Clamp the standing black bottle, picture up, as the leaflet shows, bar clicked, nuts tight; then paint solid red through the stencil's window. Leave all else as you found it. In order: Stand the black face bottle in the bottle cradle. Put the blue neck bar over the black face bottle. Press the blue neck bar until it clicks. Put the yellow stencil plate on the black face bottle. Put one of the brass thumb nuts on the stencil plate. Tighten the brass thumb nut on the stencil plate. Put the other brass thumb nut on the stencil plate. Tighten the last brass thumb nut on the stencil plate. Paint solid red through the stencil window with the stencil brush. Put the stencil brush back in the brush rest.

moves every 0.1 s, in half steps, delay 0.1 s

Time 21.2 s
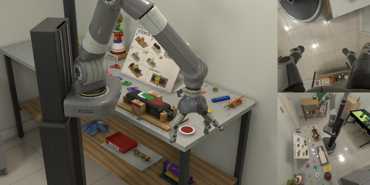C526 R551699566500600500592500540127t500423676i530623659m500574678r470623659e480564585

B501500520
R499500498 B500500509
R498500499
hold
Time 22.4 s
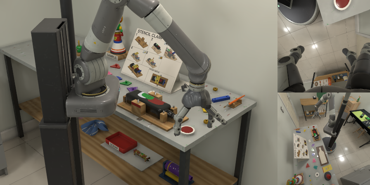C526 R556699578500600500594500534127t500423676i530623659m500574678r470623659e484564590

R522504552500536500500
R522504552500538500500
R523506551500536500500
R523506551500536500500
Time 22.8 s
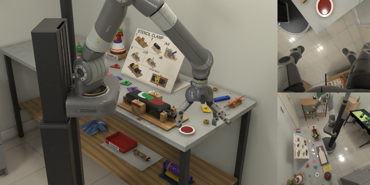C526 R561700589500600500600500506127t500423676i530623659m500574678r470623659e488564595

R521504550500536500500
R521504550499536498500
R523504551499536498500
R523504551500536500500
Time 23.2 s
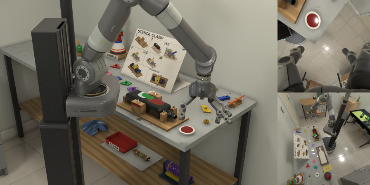C526 R566701601500600500598500478127t500423676i530623659m500574678r470623659e493566600

R522504552500536500500
R521504550500536500500
R522504552500536500500
R522506552499536498500
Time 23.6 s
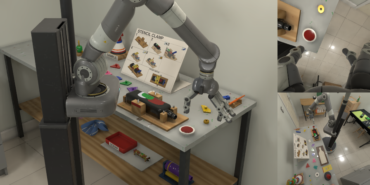C526 R571702612499600500587501451127t500423676i530623659m500574678r470623659e498567606

R522506552499536498500
R521504550500536500500
R523504550500536500500
R523506550500536500500
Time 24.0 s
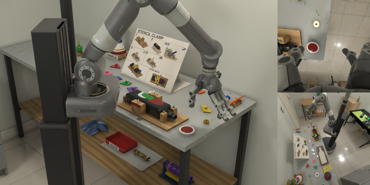C526 R575703624499600499570500428127t500423676i530623659m500574678r470623659e503570612

R522504552499536498500
R522504552499536498500e517512524
R522504552499536498500
R523506550500536500500
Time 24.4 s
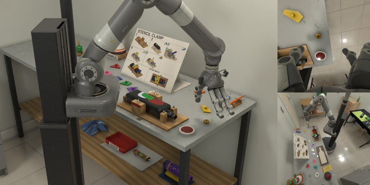C526 R580705635499600499546500411127t500423676i530623659m500574678r470623659e507572618

R522506552502536499500
R522504552499536498500
R521504550499536498500
R523504551500536500500
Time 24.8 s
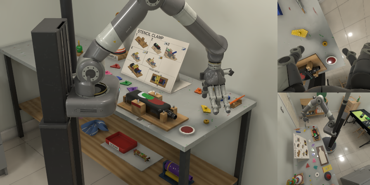C526 R585706647499600499519500402127t500423676i530623659m500574678r470623659e511576626

R523506550500536500500
R523504550499536498500
R521504550499536498500
R522504552499536498500
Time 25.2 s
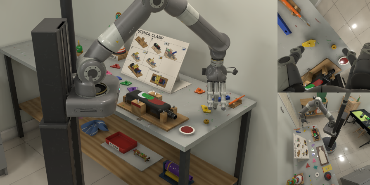C526 R590707658499600499490499400127t500423676i530623659m500574678r470623659e515581634

R523506551500536500500
R522504552500536500500
R521504550499536498500
R521504550499536498500
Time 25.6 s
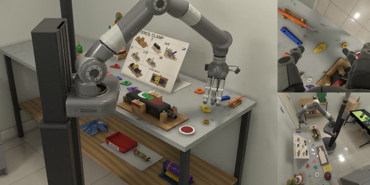C526 R595708670498600499462499407127t500423676i530623659m500574678r470623659e518586642

R523506551500536500500
R523506550500536500500
R521506550499536498500
R521504550501536498500
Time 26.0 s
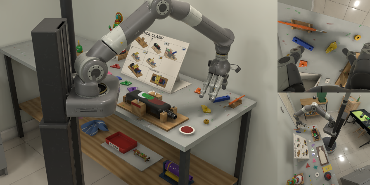C526 R600709681498600499438498422127t500423676i530623659m500574678r470623659e520593651

R522504552501536498500
R523504550499536498500e513540530
R523506550500536500500e514544525
R522514546500534500500e514548527
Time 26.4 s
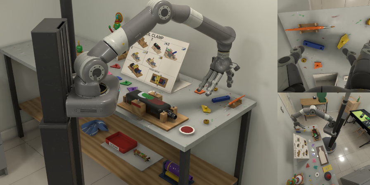C526 R605710692498600499418498443127t500423676i530623659m500574678r470623659e522602658

R518524541499530498500e512548526
R510536528499518498500
R506540513501508498500
R503524503
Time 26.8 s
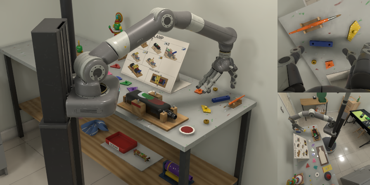C526 R609715701498600499407498462127t500423676i530623659m500574678r470623659e525613664

R500508500
R500498500500500500500
hold
hold
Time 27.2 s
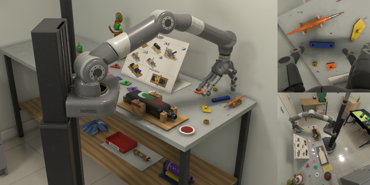C526 R609718702499600499407499464127t500423676i530623659m500574678r470623659e526614664

R499500498
hold
hold
R502514499t500504500m500496500
R502530501t500505500m500495500
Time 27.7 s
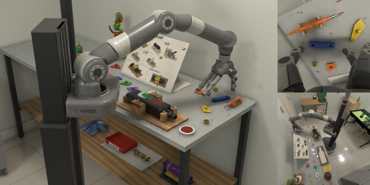C526 R609718702499600499407499464127t500423676i530623659m500574678r470623659e526614664

R502538501m500495500
R502536499t500503500
R502534499t500502500
R504530501t500502501i500501499m500492501r500501499
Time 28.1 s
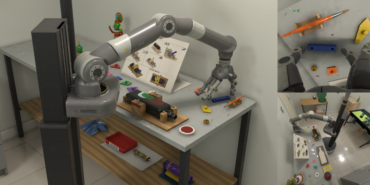C526 R610726702498600499407498464118t500428676i530623659m500569678r470623659e528619665

R502520499t500501500i500502498m500499500r500502498
Rt500504501i500501499m500494501r500501499
Rt500501500i500503497m500504500r500503497
hold
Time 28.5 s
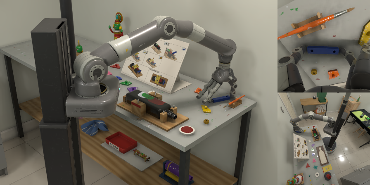C526 R610729702499600500407499464113t500429676i530622659m500565678r470622659e528621665

Rt500505500i500503497m500497500r500503497
Rt500506500
hold
Rt500506500m500495500
Ri500503497r500503497
Rm500495500
Rt500502500m500494500
Rt500499500
Rm500494500
Rm500494500
R500506500m500494500
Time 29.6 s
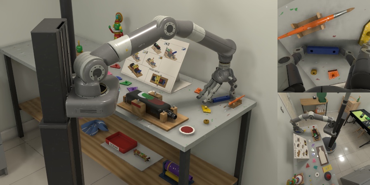C526 R610729702499600500407499464105t500432676i530621660m500560677r470621660e528621665

Rm500493501
hold
Rm500494501
hold
R500506500500498500500
hold
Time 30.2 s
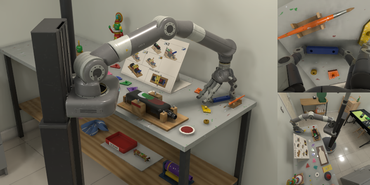C526 R610729702499600499407499464103t500431676i530621660m500558678r470621660e528621665

hold
Rt500503500m500499500
Rt500514501i500502498m500483500r500502498
Rt500525500i500498501m500467496r500498501
Rt500533498i500495504m500454491r500495504
R499504498i500493505r500493505
